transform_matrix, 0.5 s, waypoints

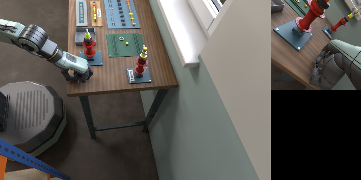R 475 -182 782, -5 -16 -99, 100 -7 -4, 9, tips 22 37 128, 23 77 131, 8 53 80, -13 51 70. Base. Camera 529 -666 1467, 23 48 -85, 96 -24 13
matrix: 0.059 0.997 -0.054 0.475 0.985 -0.067 -0.161 -0.182 -0.164 -0.043 -0.986 0.782; gripper: 0.009; thumb: 0.022 0.037 0.128; index: 0.023 0.077 0.131; middle: 0.008 0.053 0.080; ring: -0.013 0.051 0.070
base: 0.000 0.000 0.000

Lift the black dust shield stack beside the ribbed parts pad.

matrix: 0.059 0.997 -0.054 0.475 0.985 -0.067 -0.161 -0.182 -0.164 -0.043 -0.986 0.791; gripper: 0.013; thumb: 0.022 0.034 0.129; index: 0.023 0.079 0.131; middle: 0.008 0.052 0.089; ring: -0.013 0.048 0.079
